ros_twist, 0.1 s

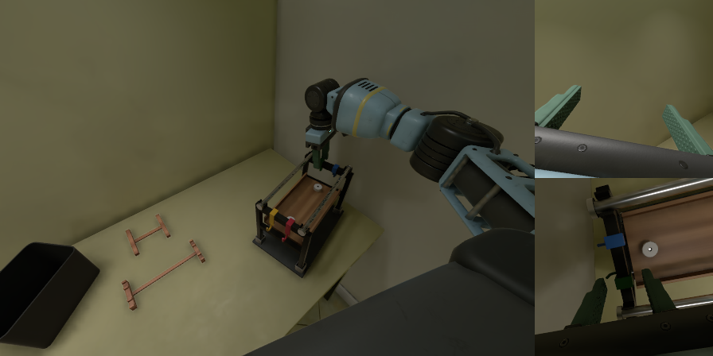R 601 -374 203, -13 -10 -99, -55 84 -1, 48. L 407 401 615, 99 -12 -7, -14 -92 -37, 110. Base. Head -20 44. Camera 158 -28 639, 68 -25 -70, -34 -94 0

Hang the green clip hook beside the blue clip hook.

right_twist: {linear: {x: -0.001, y: 0.002, z: 0.124}, angular: {x: 0.00, y: 0.00, z: 0.00}}
right_gripper: {position: 0.048}
left_twist: {linear: {x: 0.000, y: 0.000, z: 0.000}, angular: {x: 0.00, y: 0.00, z: 0.00}}
left_gripper: {position: 0.110}
cmd_vel: {linear: {x: 0.000, y: 0.000}, angular: {z: 0.00}}
head: {pan: 0.00, tilt: 0.00}
